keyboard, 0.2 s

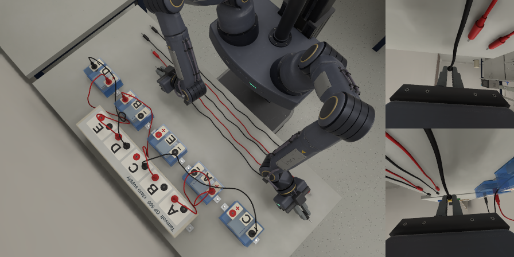R -122 1064 557, -56 56 61, -75 -3 -67, 11. L 377 1064 25, 57 55 -62, 73 1 68, 11. Base. Camera 1131, 0 96 29, 100 0 0

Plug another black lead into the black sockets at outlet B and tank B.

R> a16 r39 s18 k9 e4 l3 x11 L> a28 r39 s2 i4 q1 j5 x11
